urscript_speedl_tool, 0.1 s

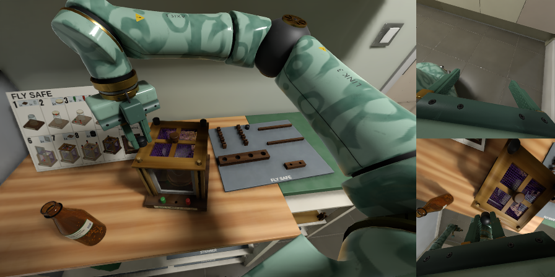R -156 258 261, 0 100 -1, 75 0 66, 21. L -223 884 -387, 32 71 -63, -93 13 -34, 110. Base. Head -27 44. Camera 1352, 0 70 72, 100 0 0

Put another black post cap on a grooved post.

speedl(in_tool([0.009, -0.051, 0.057, 0.00, 0.00, 0.00]), a=5) # right
rq_move(255) # right
speedl(in_tool([0.000, 0.000, 0.000, 0.00, 0.00, 0.00]), a=5) # left
rq_move(0) # left
set_base([0.000, 0.000, 0.00])
set_head([0.00, 0.00])
